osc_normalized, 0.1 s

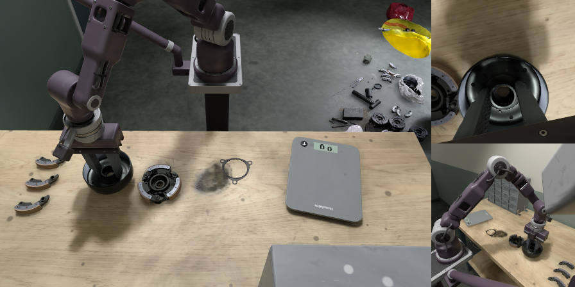R 447 -247 49, 0 0 -100, 0 -100 0, 36. Camera 871 22 678, -63 -2 -78, -2 100 -1

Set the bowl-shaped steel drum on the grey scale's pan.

[-0.005, 0.133, 0.052, 0.000, 0.000, 0.000, 0.56]
